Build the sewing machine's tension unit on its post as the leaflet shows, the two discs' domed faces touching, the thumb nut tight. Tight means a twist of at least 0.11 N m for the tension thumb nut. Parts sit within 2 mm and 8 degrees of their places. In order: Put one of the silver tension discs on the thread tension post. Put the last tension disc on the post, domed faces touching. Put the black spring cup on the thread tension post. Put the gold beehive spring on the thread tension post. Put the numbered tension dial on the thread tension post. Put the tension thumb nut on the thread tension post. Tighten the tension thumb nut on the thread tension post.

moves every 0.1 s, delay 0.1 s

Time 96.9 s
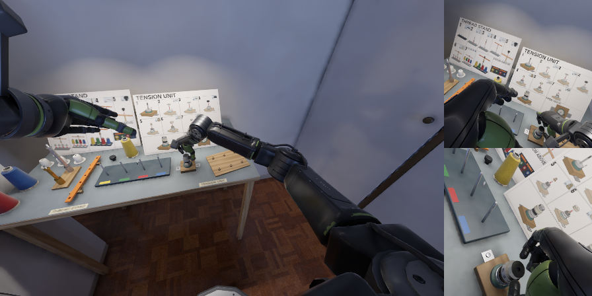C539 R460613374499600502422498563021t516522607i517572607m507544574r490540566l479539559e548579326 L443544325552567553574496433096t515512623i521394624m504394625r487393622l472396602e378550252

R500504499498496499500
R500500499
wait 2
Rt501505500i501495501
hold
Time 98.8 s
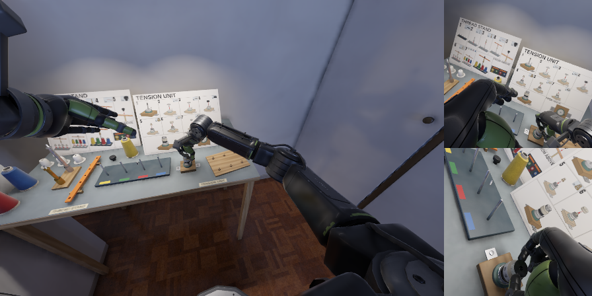C539 R460615374500600500420500560011t518529606i517565609m507544567r490540560l479540554e548579326 L443544325552567553574496433096t515512623i521394624m504394625r487393622l472396602e378550252

Rm500500497l500501498
R501499498500504500500e500496501
R500499497500511500500m500501498r499501498l500501499
R500499497500516499500
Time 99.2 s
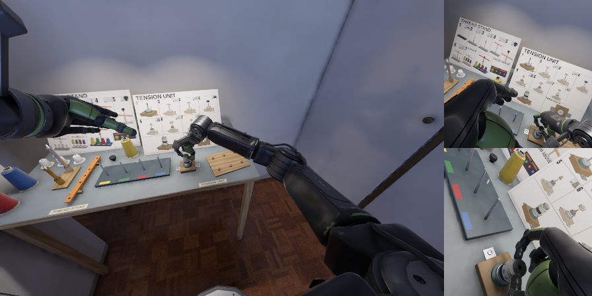C539 R460615374499600501425499566010t517529606i525564609m507544564r490541557l478541552e548578326 L443544325552567553574496433096t515512623i521394624m504394625r487393622l472396602e378550252

R500499497500518499500
R500499497500519499500t504514494i496482489r500502499
R501499498500519500500
R501499499500515500500t506514494
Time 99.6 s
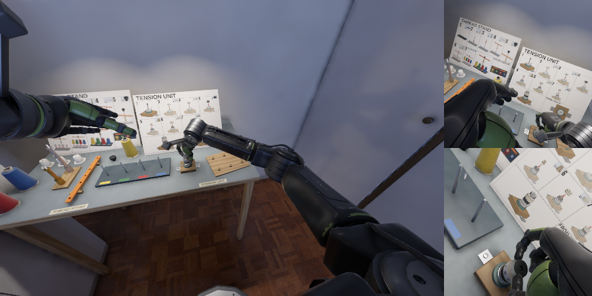C539 R460615373499600501445499584011t516529606i520565609m507545563r490543556l478542551e546579325 L443544325552567553574496433096t515512623i521394624m504394625r487393622l472396602e378550252

Rt505514493i501482489
R502499499
Ri501482489
Rt501514494
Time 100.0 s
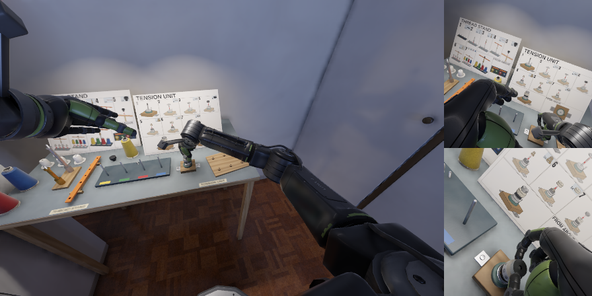C539 R460615374500600501451499587011t519529606i523565609m507545563r490543556l478542551e545579325 L443544325552567553574496433096t515512623i521394624m504394625r487393622l472396602e378550252

R501499499500500500500t501513495i498482489
Rt501506498i499492496
Rt500499500i501500500
Rt500497501i500503500
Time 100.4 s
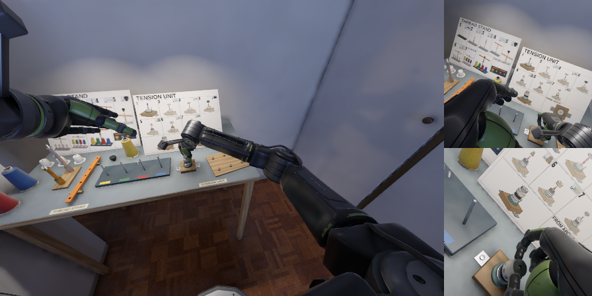C539 R461615374499600501451499587012t519529606i523565609m507545563r490543556l478542551e545579325 L443544325552567553574496433096t515512623i521394624m504394625r487393622l472396602e378550252

Rt500495500i501504500
Rt499494500i498507500m500499504r500499502l500499501
Rt498494500i496504499m500498507r500498506l500500503
Rt498498500i495502499m500498507r500499504l500499504
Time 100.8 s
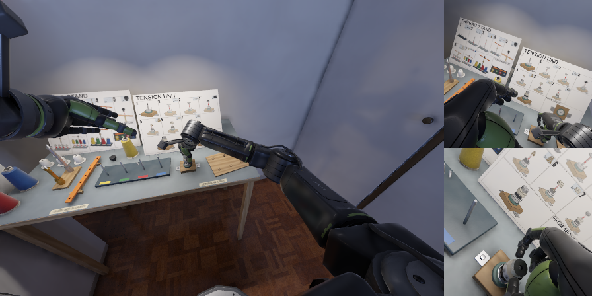C539 R461615374500600501451499587021t518522606i522572609m507544567r490542558l478541552e545579325 L443544325552567553574496433096t515512623i521394624m504394625r487393622l472396602e378550252

R501498499m500500506r500497504l501497504
Ri497500499m499501504r500498504l501498504
Rm499501503l501499504
Rt500501500m500500502
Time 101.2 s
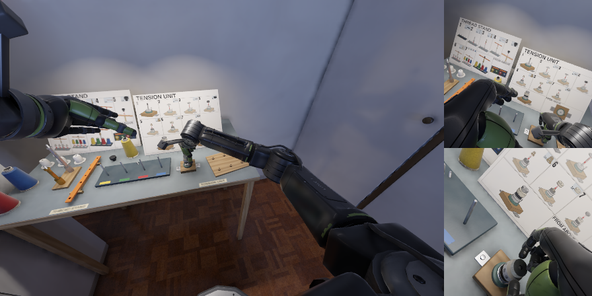C539 R461615374500600501451499587021t517522606i517571608m506544573r490539564l479539558e545579325 L443544325552567553574496433096t515512623i521394624m504394625r487393622l472396602e378550252

Rr500500502
hold
R501499499500499500500r500501501
R500499499500496500500r500501501
R500499499500492500500
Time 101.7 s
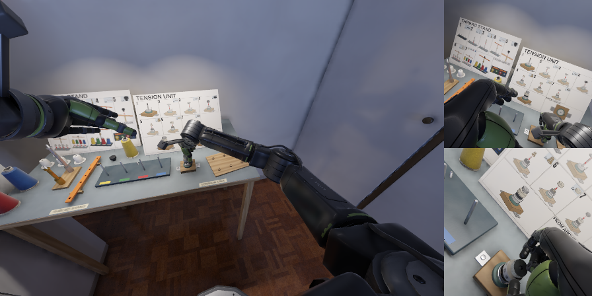C539 R460615374500600501449499586020t517523606i517571607m506543574r490540566l479539559e545579325 L443544325552567553574496433096t515512623i521394624m504394625r487393622l472396602e378550252

R501499499500489500500
R501499500500486500500
R501499500499483500500
R501499500499483500500
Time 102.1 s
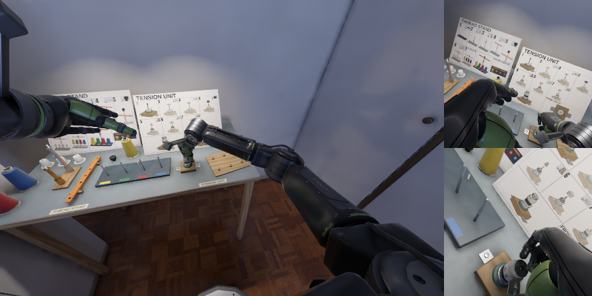C539 R460615374500600500432500573020t517523606i517572607m506543574r490540566l479539559e547579326 L443544325552567553574496433096t515512623i521394624m504394625r487393622l472396602e378550252

R500499499500485500500
R500499499500489501500
R501498499500493501500
R501499500500496500500
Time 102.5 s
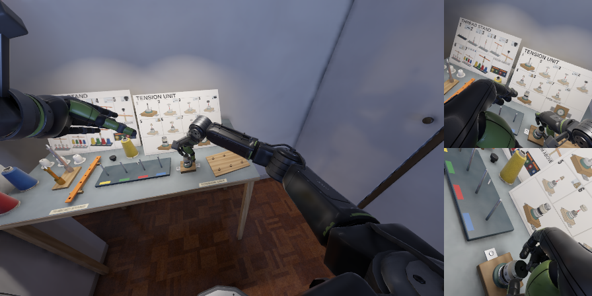C539 R460615374500600500420500560020t517523606i517572607m506543574r490540566l479539559e548579326 L443544325552567553574496433096t515512623i521394624m504394625r487393622l472396602e378550252

hold
hold
hold
Rt500505500i500495500
hold
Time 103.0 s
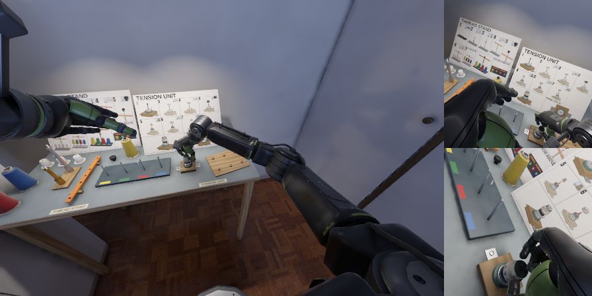C539 R460615374500600500419500559018t517524606i517570607m506543574r490540566l479539559e547579326 L443544325552567553574496433096t515512623i521394624m504394625r487393622l472396602e378550252

Ri500495500
Rt500498500i501495500
R501499499t500497500i501495500
Rt500498500i500499500
Rt500504499i501496498m500500499r500500499l500500499
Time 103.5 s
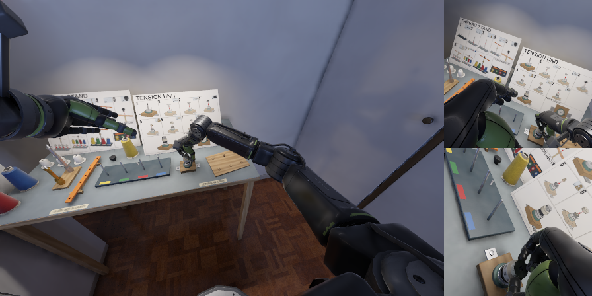C539 R460615374500600500420500559015t517524606i518565608m506543574r490540566l479539559e547579326 L443544325552567553574496433096t515512623i521394624m504394625r487393622l472396602e378550252

Rt501511496i502490495m500500497r500500497l500500498
Rt501516494i503485492l501500497
Rt501515494i503484491m500500497r500500497
Rt502516494i503482491m500500497r500500497l501501497
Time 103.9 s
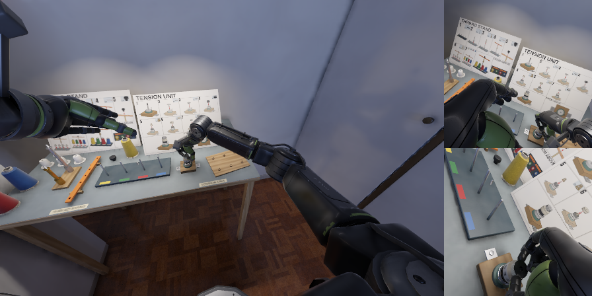C539 R460615374500600500420500559011t517528606i518565608m506544571r490540563l479539557e547579326 L443544325552567553574496433096t515512623i521394624m504394625r487393622l472396602e378550252

Rm500500497r500500497
Ri502482490m500500497r500500497l500500498
Rt501515493m500500497r500500497l500500498
Rm500500497l500500498
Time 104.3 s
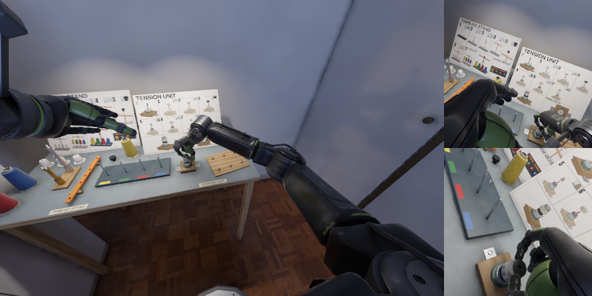C539 R460615374500600500420499560010t518529606i527563608m507544567r490540559l479540554e548579325 L443544325552567553574496433096t515512623i521394624m504394625r487393622l472396602e378550252

Rm500500497r500501498l500501498
Rt503515494r500501498
Ri493484490m500501498l500501499
Rt504515493r499501499l500501499
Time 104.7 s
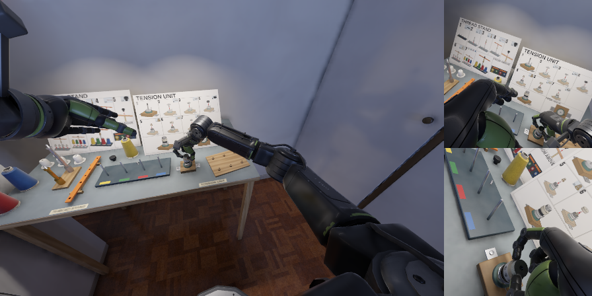C539 R460615374500600500420499560009t517529606i529562608m507544564r490541557l479541552e547579326 L443544325552567553574496433096t515512623i521394624m504394625r487393622l472396602e378550252

Rm500501499
Ri491484489r500501499
Rt503515493r500502499
R502499501500503500500t503514493
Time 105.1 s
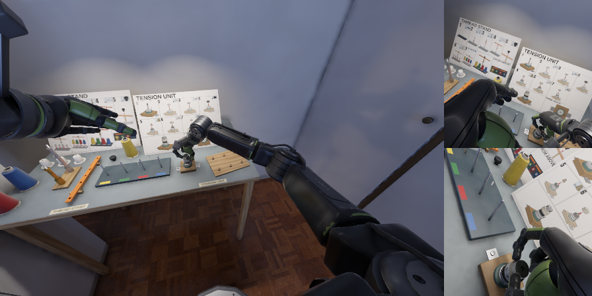C539 R459615373499600500419499559007t521531606i522562608m507545563r490542556l478541551e547579326 L443544325552567553574496433096t515512623i521394624m504394625r487393622l472396602e378550252

R506498504500510499500t501512494i499484490
R508498504500515499500t500512495i502483491
R506497505500511500500t497513494i499490497
R506497505t497513494
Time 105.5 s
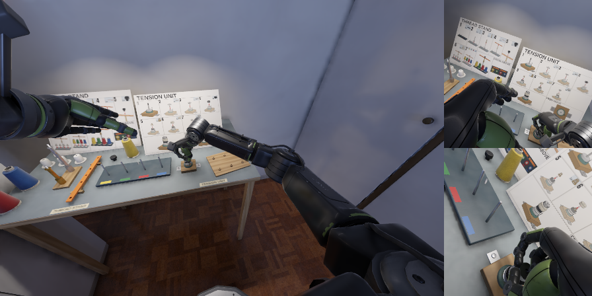C539 R458615372500600500428500569000t523540603i520553604m507545563r490543556l478541551e547579326 L443544325552567553574496433096t515512623i521394624m504394625r487393622l472396602e378550253

Rt496510495i501489494
Rt497511494i502488493
R502499500500500500500i502487493
Rt497512493i502486492
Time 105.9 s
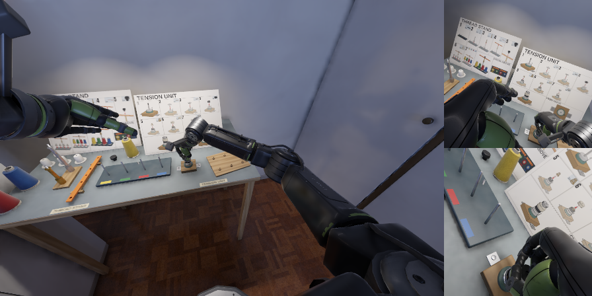C539 R458615372500600500428500570000t522541604i520553606m507545563r490543556l478541551e547579326 L443544325552567553574496433096t515512623i521394624m504394625r487393622l472396602e379550253

Ri503486492
Rt498513493i503486492
hold
R501499499500500500500t498514492i503486491
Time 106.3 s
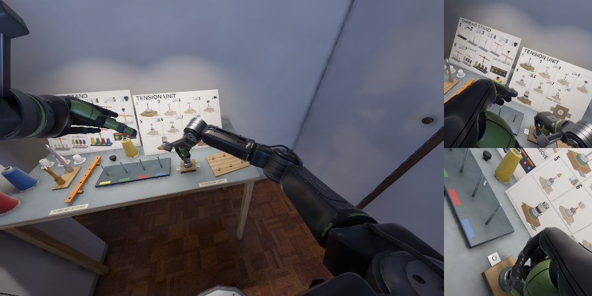C539 R457615372500600500428500569000t522542605i519551607m507545563r490543556l478541551e546579326 L443544325552567553574496433096t515512623i521394624m504394625r487393622l472396602e378550253

Rt499514491i504485490
hold
Rt499515490
hold
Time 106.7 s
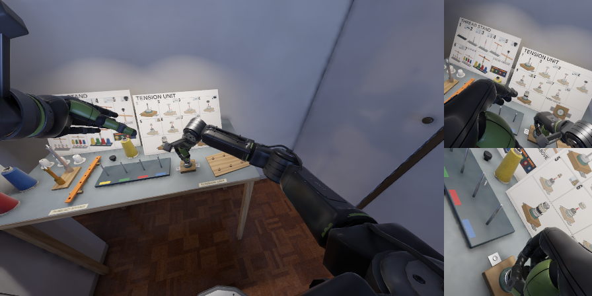C539 R457615371500600500428500569000t521542605i519551607m507545563r490543556l478541551e545579325 L443544325552567553574496433096t515512623i521394624m504394625r487393622l472396602e378550252

R501499499
hold
Rt499514490
Ri503486489
Rt499513490i503487489
Rt499506495i502494493m500500502r500499502l500500501
Rt496491499i499509499m500497504r500496504l500499503
Rt496481502i498518501m500499509r500498508l501498507
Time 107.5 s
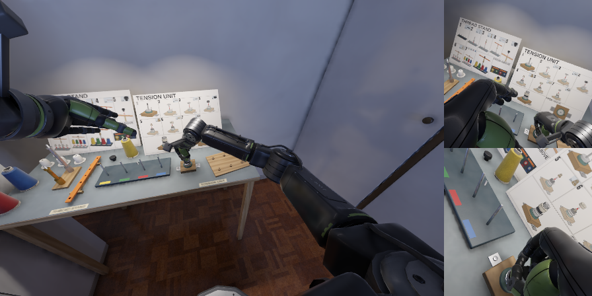C539 R457615371500600500428500569000t521541604i519553606m507544565r490541558l478541552e545579325 L443544325552567553574496433096t515512623i521394624m504394625r487393622l472396602e378550252

Rt496479503i498519502m500500506r500499505l500498504
Rt498485501i498514501m500501506r500500503
Rt499494500m500500504r500500502l500500502
Rt500499500
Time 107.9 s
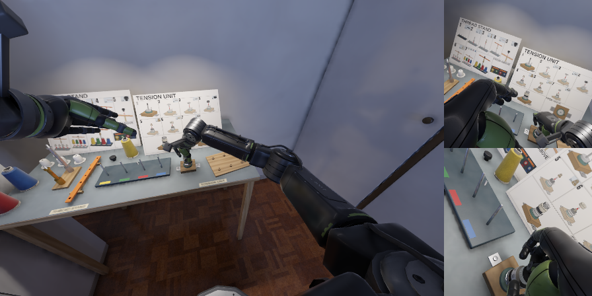C539 R457615371500600500428500569023t517520606i517573608m507543573r490540563l478539557e545579325 L443544325552567553574496433096t515512623i521394624m504394625r487393622l472396602e378550252

Rt500501500i500500501r500500502
Rt500502500i500499500r500500502l501500501
Rl501500501
hold
hold
Rt500501500i500499500
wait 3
R503499501500499500500
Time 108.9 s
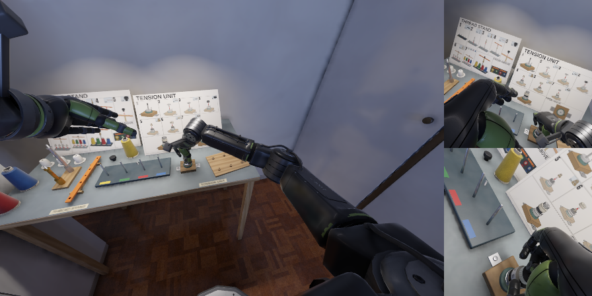C539 R457615371500600500428500569020t517523606i517571608m507543574r490540566l479539559e545579325 L443544325552567553574496433096t515512623i521394624m504394625r487393622l472396602e378550252

R506499504500497500500
R508499506500494501500
R508499506500492501500
R507499504500493500500
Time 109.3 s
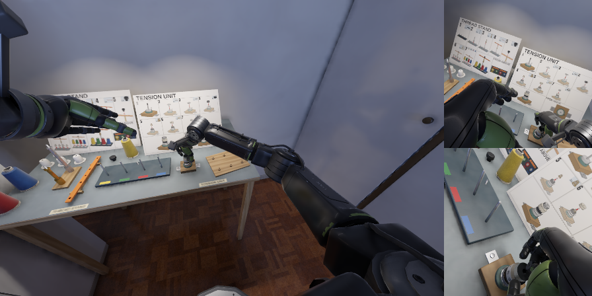C539 R459615374500600500423500563020t517523606i517571608m507543574r490540566l479539559e547579326 L443544325552567553574496433096t515512623i521394624m504394625r487393622l472396602e378550252

R505499502500496500500
hold
hold
hold
R500499499500499500500
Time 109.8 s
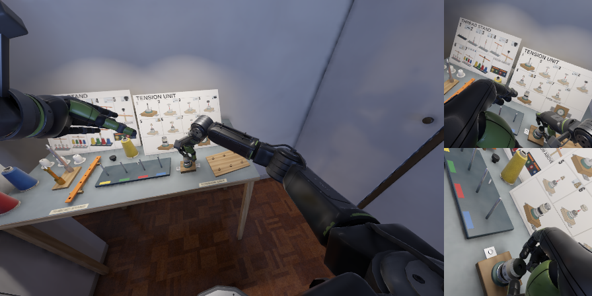C539 R461615374500600500420500561020t517523606i517571608m507543574r490540566l479539559e548579326 L443544325552567553574496433096t515512623i521394624m504394625r487393622l472396602e378550252

R499499498
R500498498500499500500
hold
hold
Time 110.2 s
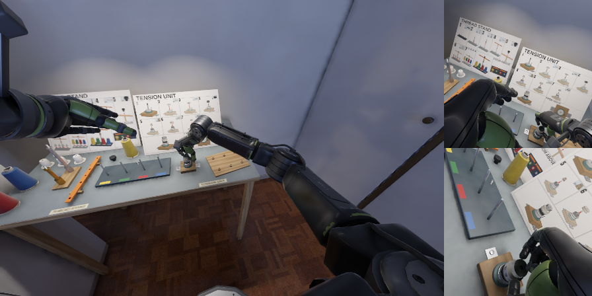C539 R460615374500600500419500559020t517523606i517571608m507543574r490540566l479539559e547579326 L443544325552567553574496433096t515512623i521394624m504394625r487393622l472396602e378550252

R501499499
Rt500504500i500495500
hold
Ri501495500
Rt501502500i501495500
Rt501502500i501495500
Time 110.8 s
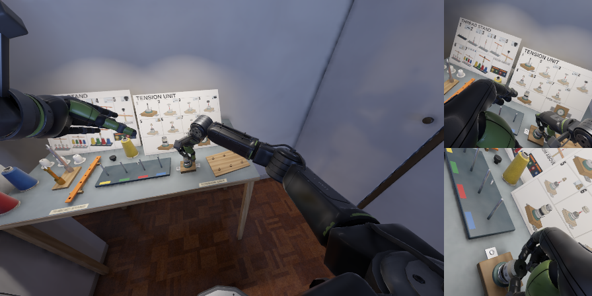C539 R460615374500600500419500559013t517527606i518566608m507543574r490540566l479539559e547579326 L443544325552567553574496433096t515512623i521394624m504394625r487393622l472396602e378550252

Rt501502500i500500499
Rt500501499i501496498m500500499r500500499
Rt500508496i501490495m500500497r500500497l500500498
Rt501514494i503484492
Rt501515494i503483491m500500497r500500497l501500497
Rt502516494i504482491m500500497r500500497
Rm500500497r500500497l501500498
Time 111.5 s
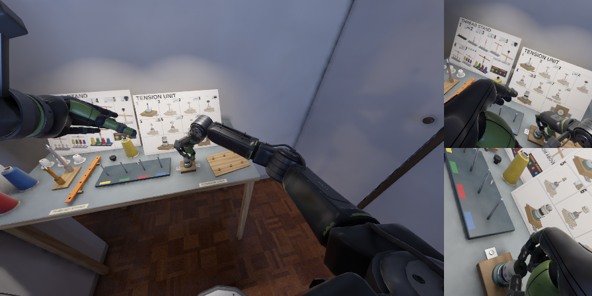C539 R460615374500600500419500559011t517529606i518565608m507543571r490540563l479539557e548579325 L443544325552567553574496433096t515512623i521394624m504394625r487393622l472396602e378550252

R500499497500501500500m500500497r500500497l500500498
R500499496500507500500i492483490m500500497r500500497l500500498
R501498498501515500500t505515493m500500497l500500498
R501499500500518499500t506513494i491485491m500500497r500501497l500501498
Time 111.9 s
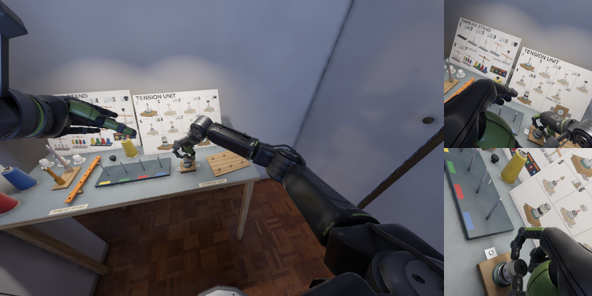C539 R460615373499600500424499565008t514530606i529563608m507543567r490540559l479539554e548580325 L443544325552567553574496433096t515512623i521394624m504394625r487393622l472396602e378550252

R502499502500519499500t506514493i493483489m500500497l500501498
R505498504501516499500m500501498
R502499500500499500500t501511495i500483489r499501499l500501499 B500500500
Rt498512495i499489495m500501499
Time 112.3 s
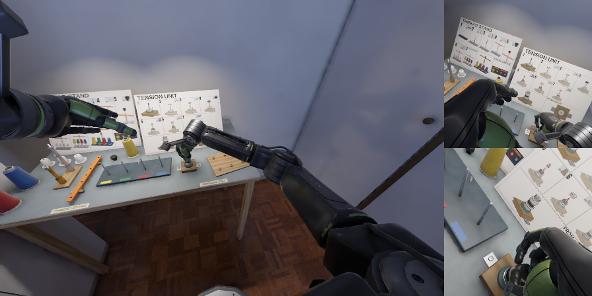C539 R459616372500600500440500580000t522537603i522553603m507544563r490541557l479540552e547580325 L443545325552567553574496433096t515512623i521394624m504394625r487393622l472396602e379550253

Rt498510496i500492497r500501499l500501499
Rt498510496i501491497r500502499
Rt498511494i502489495
R501499499500500500500t498512493i502488494
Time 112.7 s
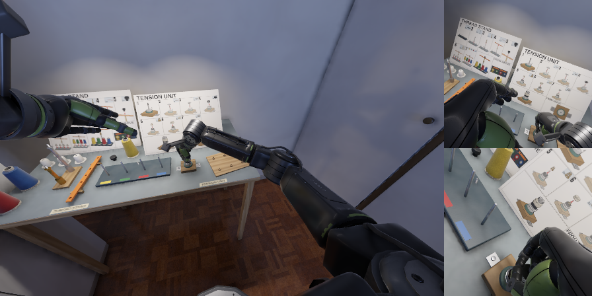C539 R458615372499600500435500576000t521541604i520551605m507545563r490543556l478542551e546580325 L443544325552567553574496433096t515512623i521394624m504394625r487393622l472396602e378550252

Rt499513493
Rt499513492i502487493
Rt499514491
Ri502486492
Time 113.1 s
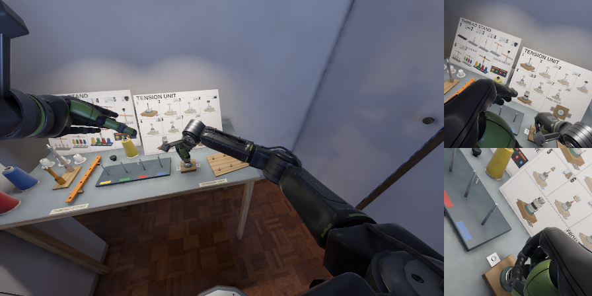C539 R458615371499600500435500576000t521541605i520550606m507545563r490543556l478542551e545580325 L443544325552567553574496433096t515512623i521394624m504394625r487393622l472396602e378550252

R501499499t500515491i503486491
Ri503487491
Rt500515490
hold
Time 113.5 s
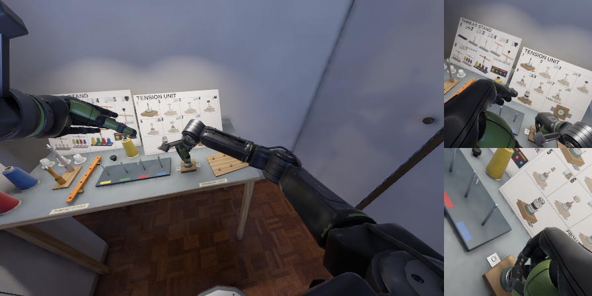C539 R457615371499600500435500576000t520541605i520550606m507545563r490543556l478542551e545580325 L443544325552567553574496433096t515512623i521394624m504394625r487393622l472396602e378550252

Rt500514490i503488491
Rt499509493i502493494m500500501r500499501l500500501
Rt498497498i500508499m500499505r500499502l500499503
Rt497483501i498518502m500499510r500498505l501498507
Rt497479502i497522503m500499506r500498508l500498504
Ri498516502m499500506
Rr500500504l500500502
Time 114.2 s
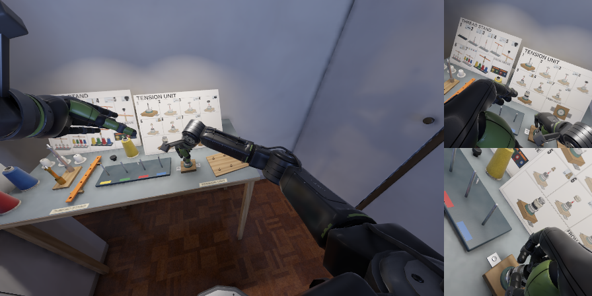C539 R458616371499600500435500576018t518524606i517569608m507543571r490540563l478540556e545580325 L443544325552567553574496433096t515512623i521394624m504394625r487393622l472396602e378550252

Rt500499500i500501500m500500503r500500502
Rt500501500
Rl501500502
Ri500499500
Rt500501500
hold
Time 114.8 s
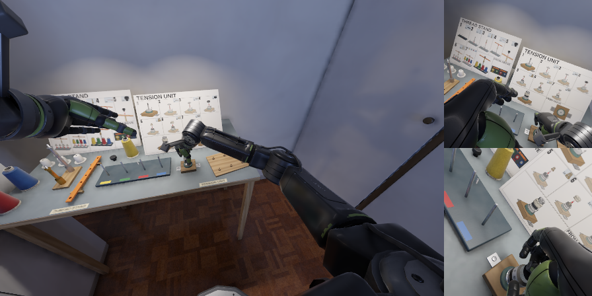C539 R458615371499600500435500576021t517522606i517572608m506543574r490540566l479539559e545580325 L443544325552567553574496433096t515512623i521394624m504394625r487393622l472396602e378550252

hold
R504497502500499500500t499495500i499505499
R506494504500497500500
R507489504500493500500i499504500
R506486503500490500500
R505485503500489500500
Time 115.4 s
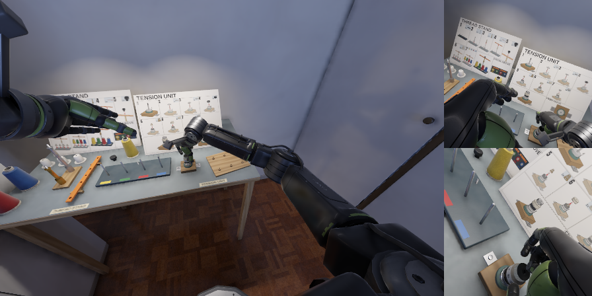C539 R459613373500600500430500571028t516517607i516577608m506543574r490540566l479539559e547578326 L443544325552567553574496433096t515512623i521394624m504394625r487393622l472396602e378550252

R505485502500490500500
R504489501500492500500
R503493500500495500500
hold
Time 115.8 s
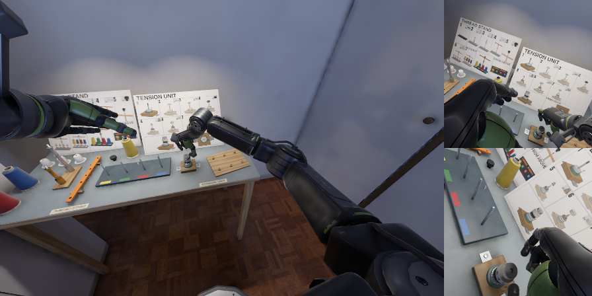C539 R461608374500600500421500561028t516517607i516577608m506543574r490540566l479539559e548576326 L443544325552567553574496433096t515512623i521394624m504394625r487393622l472396602e378550252

hold
hold
Rt500499501i500501502
Rt501495508i499507510
Rt503487515i498517516
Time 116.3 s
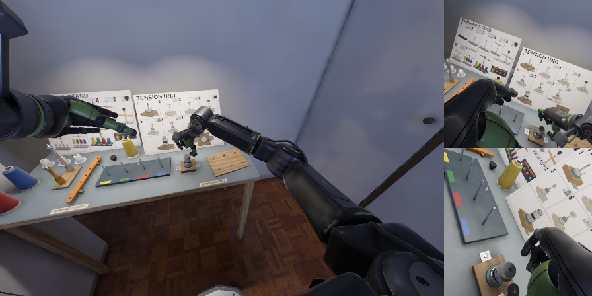C539 R461607374500600500420500560031t517515609i515580612m506543574r490540566l479539559e548576327 L443544325552567553574496433096t515512623i521394624m504394625r487393622l472396602e378550252

Rt499478515i499522513
Rt498478508i501516505
Rt498486502
Rt499495500i501503499
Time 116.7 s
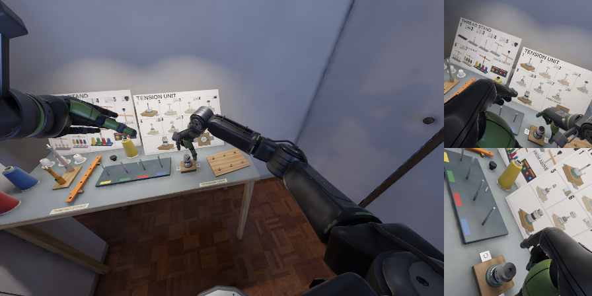C539 R461607374500600500420500560066t516490624i515600625m506543574r490540566l479539559e548576327 L443544325552567553574496433096t515512623i521394624m504394625r487393622l472396602e378550252

Rt499497499
Ri500506498
hold
hold
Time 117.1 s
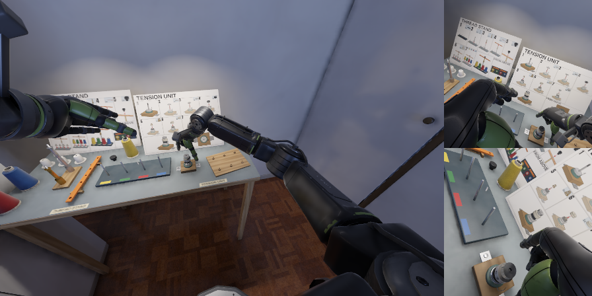C539 R461607374500600500420500560071t515487623i515604624m506543574r490540566l479539559e548576327 L443544325552567553574496433096t515512623i521394624m504394625r487393622l472396602e378550252

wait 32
R500502499t500504502i500498501
R499505498t500517502i500488501
R499507497501499500500
R499507498t500511500i500488500
